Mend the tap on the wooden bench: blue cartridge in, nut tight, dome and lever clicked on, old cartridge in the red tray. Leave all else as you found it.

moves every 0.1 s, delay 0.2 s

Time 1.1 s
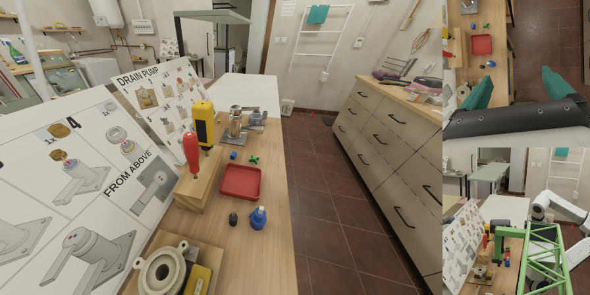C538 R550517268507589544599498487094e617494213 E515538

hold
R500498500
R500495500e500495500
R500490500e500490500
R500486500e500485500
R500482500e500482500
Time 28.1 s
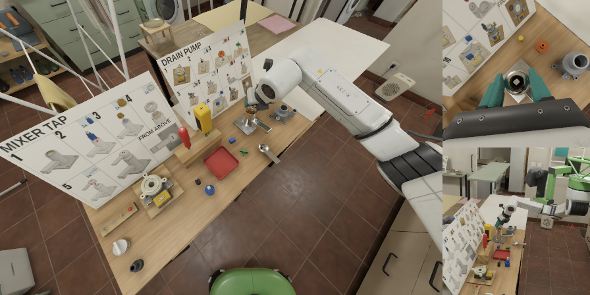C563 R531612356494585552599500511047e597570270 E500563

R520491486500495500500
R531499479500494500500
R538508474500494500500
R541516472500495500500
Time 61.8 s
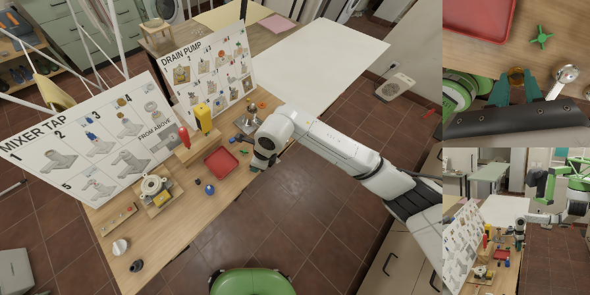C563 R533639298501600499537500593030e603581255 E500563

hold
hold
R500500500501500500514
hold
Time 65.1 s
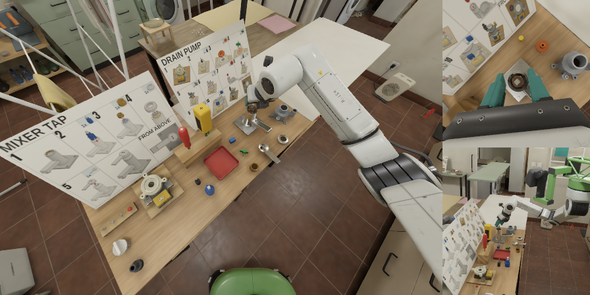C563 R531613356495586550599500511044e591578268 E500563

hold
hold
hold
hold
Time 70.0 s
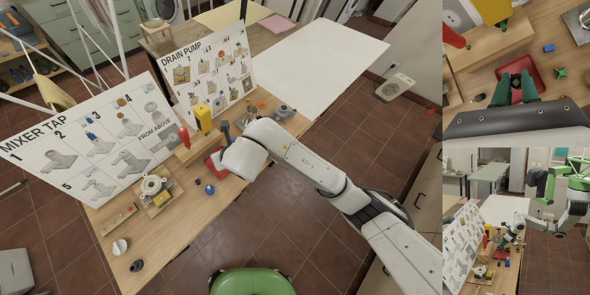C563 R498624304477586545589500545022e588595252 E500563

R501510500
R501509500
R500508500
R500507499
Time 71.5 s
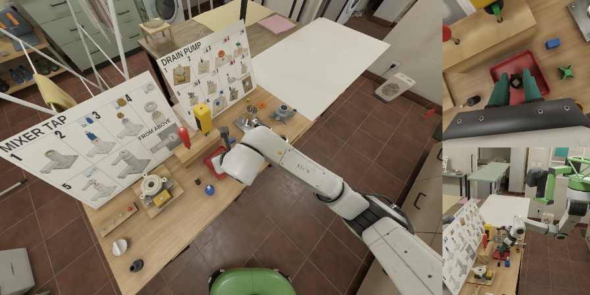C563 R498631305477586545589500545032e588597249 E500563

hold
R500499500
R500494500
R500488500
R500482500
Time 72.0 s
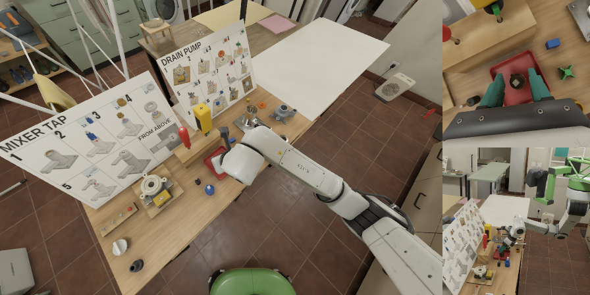C563 R498631305477586545589500545046e588597249 E500563

R500479498
R498481493500502500500
R494486485499503500500
R489492473499504500500e494495512
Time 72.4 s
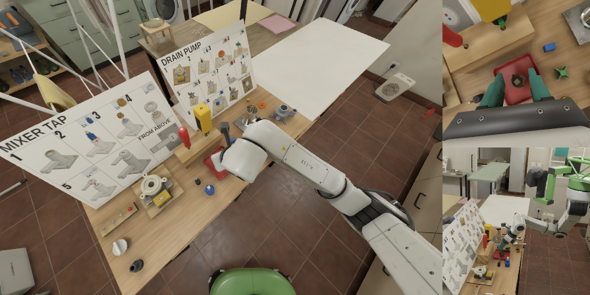C563 R498624304477586546589500545046e588595252 E500563

R486498462500504499500e496485523
R485501457500504499500e493481529
R485503458499504500500e486482530
R487503465499503500500e483486525
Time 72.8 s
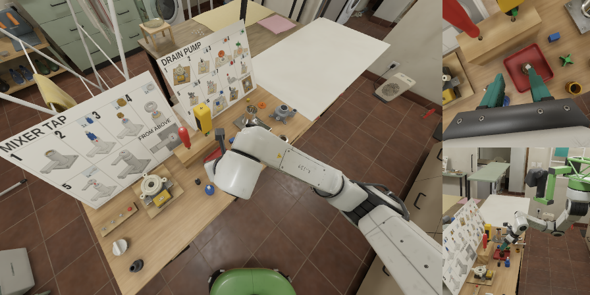C563 R494621293480586546592500540046e586593257 E500563

R490502474499502499500e483491518
R495501485e489495509
Re497499503
hold
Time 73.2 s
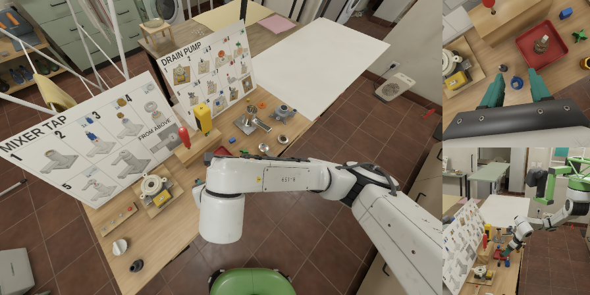C563 R489622278482587546593500536046e579587268 E500563

hold
R499506500e501494505
R499512500e501488510
R500514500e502488510
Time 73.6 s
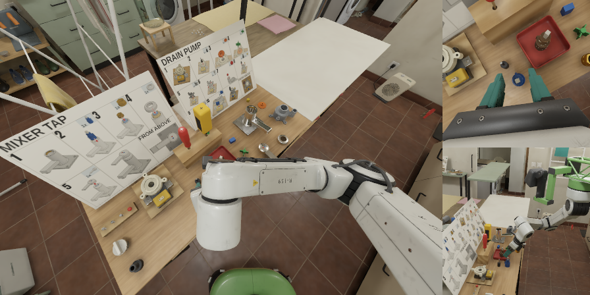C563 R488622277483587546593500536046e578586268 E500563

R500513500500500501500e502492507
R500513500e501494505
R500512500e500495504
R500509500e500497502
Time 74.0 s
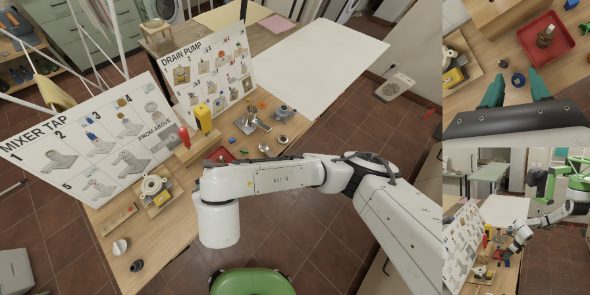C563 R488628277482587546593500536046e579582272 E500563

R501507500
R500504499
hold
R500500500
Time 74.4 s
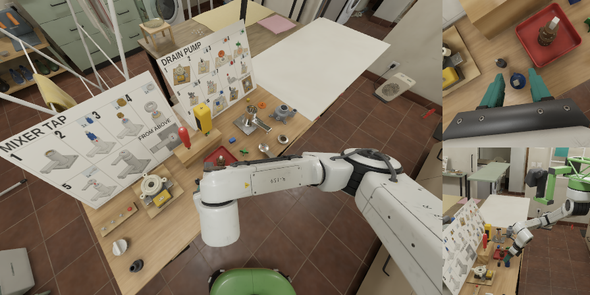C563 R488632277482587546593500536046e579581273 E500563

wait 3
R500500500500500500460
R500500500500500500460
R500500500500500500460
hold
R500499499500500500460
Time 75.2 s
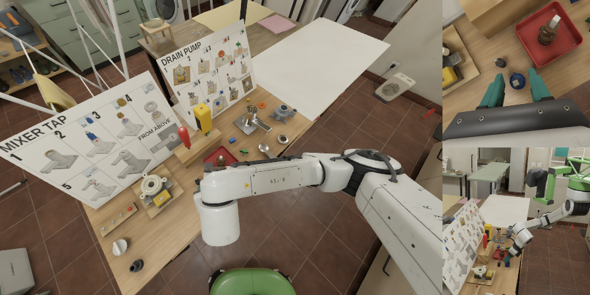C563 R488632277482587546593500536046e579581273 E500563

R500499499500500500467
hold
hold
R500496500
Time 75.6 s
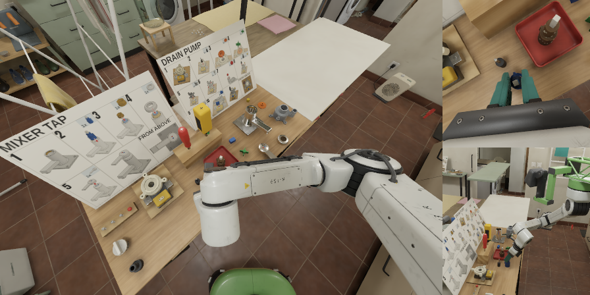C563 R488632277482587546593500536022e579581273 E500563

R500490500
R505482503
R512474507500499500500
R523472515500498500500
R533474523500498500500
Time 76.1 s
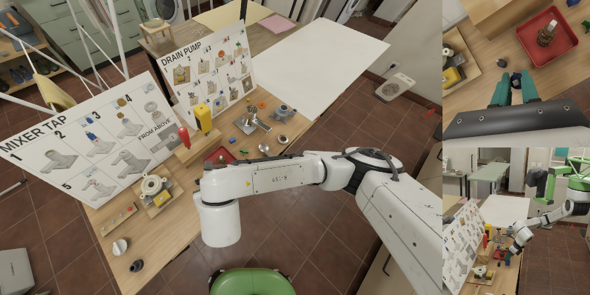C563 R489628278482587546593500536022e580580274 E500563

R538478530500498500500
R538482535500498500500
R535486538500498500500
R532487542500498500500
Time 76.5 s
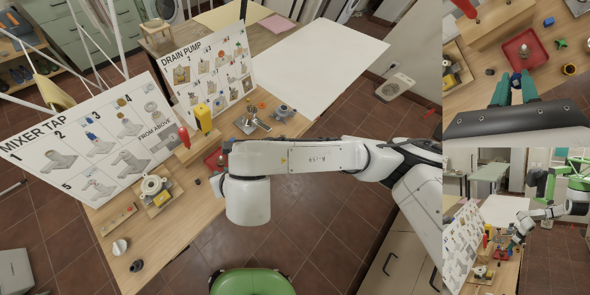C563 R502617287481587546592500538022e595568273 E500563

R528489546500498500500
R523490549
R519491551500499500500
R516492552500498500500
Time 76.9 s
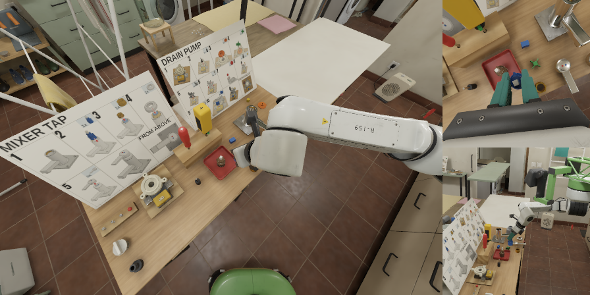C563 R516612305480587545591500541022e610556267 E500563

R514494552
R512495553501499500500
R511495553501498500500
R512496553
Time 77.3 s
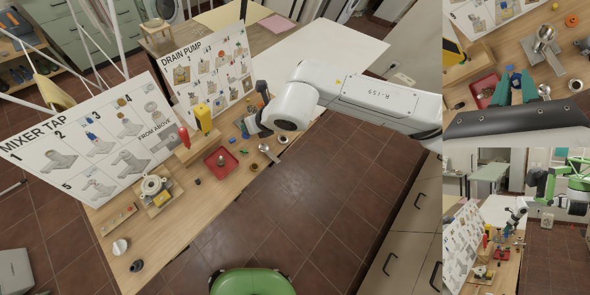C563 R523609327479587544590500543022e611550269 E500563

R513497547501499500500
R514498538501499500500
R511498525
R505500510500499500500
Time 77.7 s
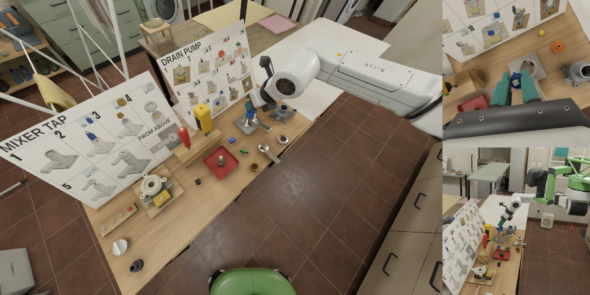C563 R528607349478587544589500545022e607548274 E500563

R500500501
hold
hold
R500501500
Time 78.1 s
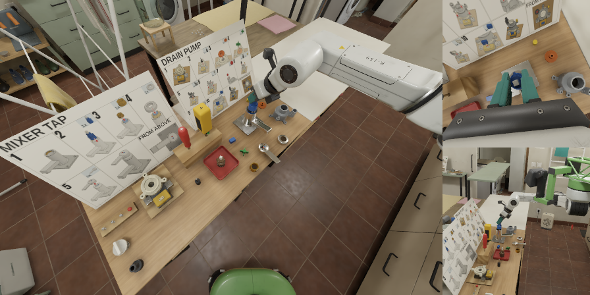C563 R531607356477587544589500546022e605548275 E500563

R499503500
R499505499
R499505499
R500505500
R500505500
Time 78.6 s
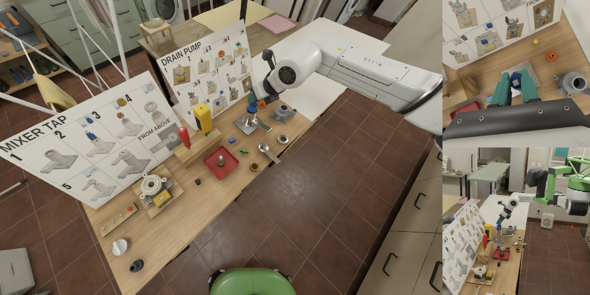C563 R531608356477587543589500546022e605548275 E500563

R500506499
R500505499
R500505500
R500505500
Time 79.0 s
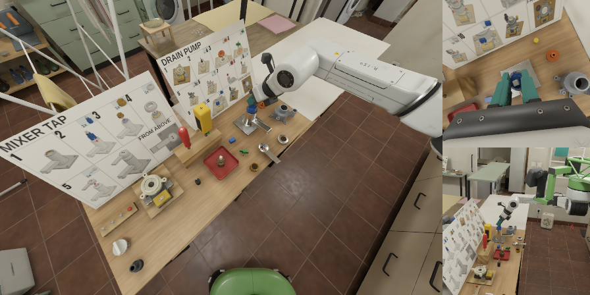C563 R531611356477587543589500546022e605550275 E500563

R500505500
R500504500
R500505500
R500505500
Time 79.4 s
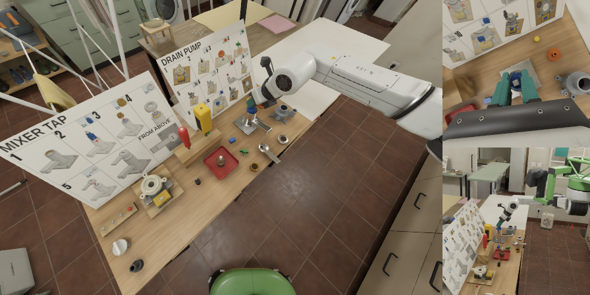C563 R531613356477587543589500546022e604551275 E500563

R500505500
R500505499
R500506499
R500505500
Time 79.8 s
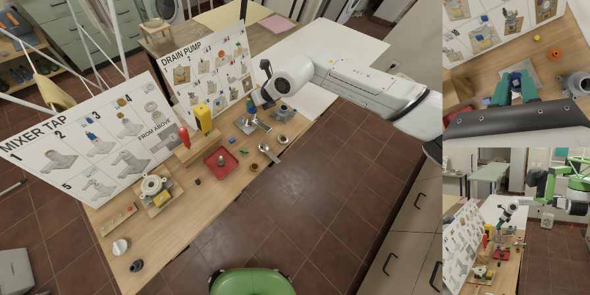C563 R531615356477587543589500546022e604552274 E500563

R500504500
hold
hold
R500500499500500500526
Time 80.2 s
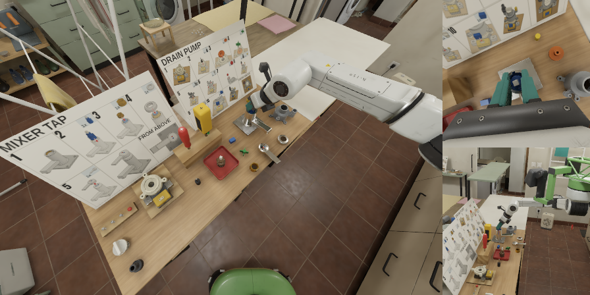C563 R530618356477587543589500546022e603553274 E500563

hold
hold
R500500500
hold
hold
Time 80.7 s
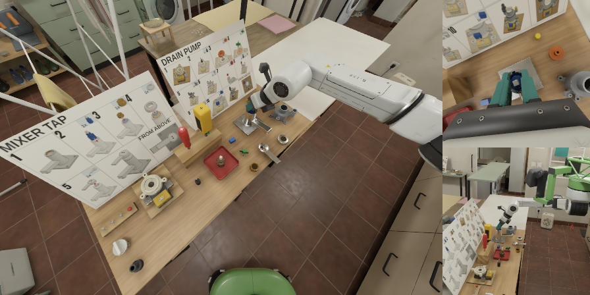C563 R531618356477587544589500546024e604554274 E500563

hold
hold
R500498500
R500494500
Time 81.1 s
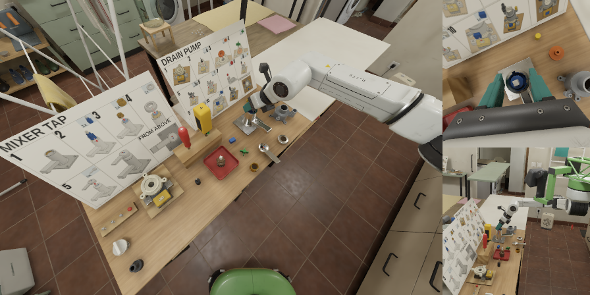C563 R530618356477587544589500546048e603554274 E500563

R500488500
R500482500
R500479498499498500500
R499483490496483497500
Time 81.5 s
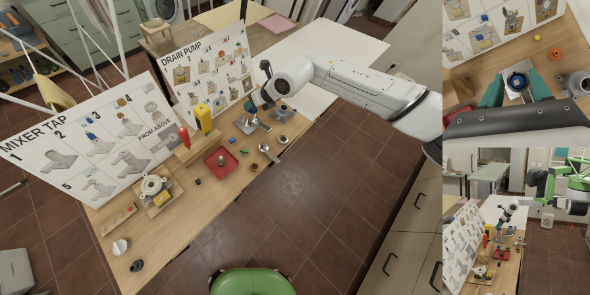C563 R530614356477587544589500546048e604552274 E500563

R499490479492466493500
R499498464491458491500
R499503452492457491500
R501508447494460490500
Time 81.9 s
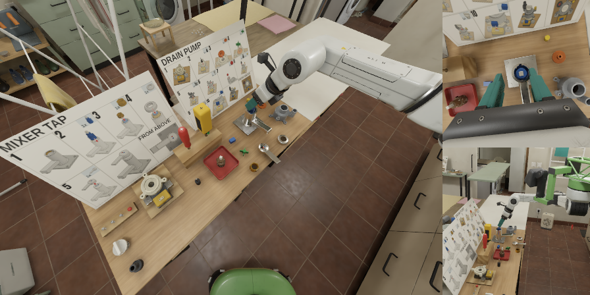C563 R530609349472592528569499572048e605547275 E500563

R502512448496464490500
R502516449497467490500
R502518450498468491500
R503522452499469491500
